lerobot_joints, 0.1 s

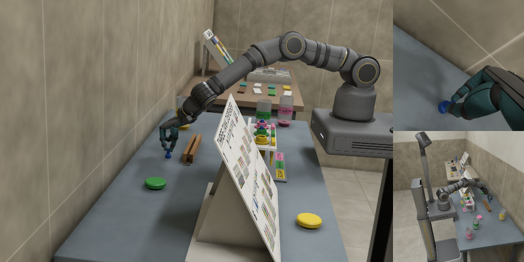R joints -11 68 15 57 -63 41 84, 661 141 35, 0 0 -100, 90 -43 0, 0, tips 13 31 105, 13 50 106, 6 37 62. Torso joints 579. Base. Camera 531 1601 539, 3 -96 -29, -100 -5 6
{"j1.pos": -11.4, "j2.pos": 68.2, "j3.pos": 15.2, "j4.pos": 57.3, "j5.pos": -63.1, "j6.pos": 41.4, "j7.pos": 83.6, "grip.pos": 0, "thumb_x.pos": 12.5, "thumb_y.pos": 30.7, "thumb_z.pos": 105.3, "index_x.pos": 13.1, "index_y.pos": 49.6, "index_z.pos": 105.7, "middle_x.pos": 5.7, "middle_y.pos": 37.0, "middle_z.pos": 61.9, "t1.pos": 579.0, "forward.pos": 0.0, "left.pos": 0.0, "turn_left.pos": 0.0}

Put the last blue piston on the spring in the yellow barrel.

{"j1.pos": -11.0, "j2.pos": 65.8, "j3.pos": 15.7, "j4.pos": 59.2, "j5.pos": -62.8, "j6.pos": 41.7, "j7.pos": 82.7, "grip.pos": 0, "thumb_x.pos": 13.5, "thumb_y.pos": 38.7, "thumb_z.pos": 103.3, "index_x.pos": 14.1, "index_y.pos": 41.6, "index_z.pos": 103.7, "middle_x.pos": 5.7, "middle_y.pos": 36.9, "middle_z.pos": 59.3, "t1.pos": 579.1, "forward.pos": 0.0, "left.pos": 0.0, "turn_left.pos": 0.0}
